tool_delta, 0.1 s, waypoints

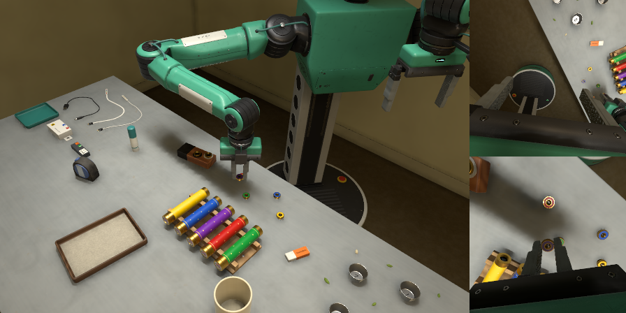R 21 723 764, -1 100 0, 100 1 2, 20. L 379 401 646, 0 100 0, -99 0 -14, 110. Camera 793, 1 65 76, 100 -1 0

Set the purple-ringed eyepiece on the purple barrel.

R475547493501500500480 L500501500500500500500
